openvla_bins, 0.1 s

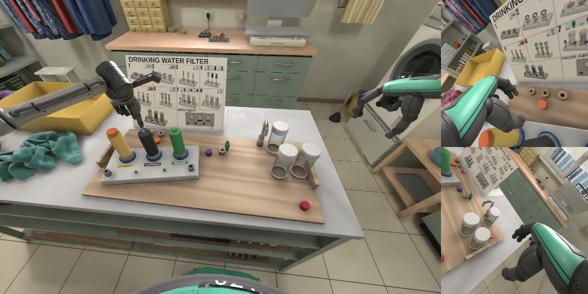R 381 -61 418, 0 66 75, -39 -69 61, 68, tips 15 5 124, 24 89 125, 6 89 125, -10 40 66, -22 39 60. L -297 -100 610, 0 68 74, 55 61 -57, 45, tips 15 -17 124, 24 -76 125, 6 -77 126, -10 -40 66, -21 -39 59. Base. Head 7 45. Camera 1390, -1 -68 -74

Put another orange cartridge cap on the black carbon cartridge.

128 128 128 128 128 128 182 128 128 128 128 128 128 128 128 128 128 128 128 128 128 128 130 130 135 128 117 117 119 128 128 128 128 128 128 128 128 128 128 128 128 128 128 128 128 128 128 128 128
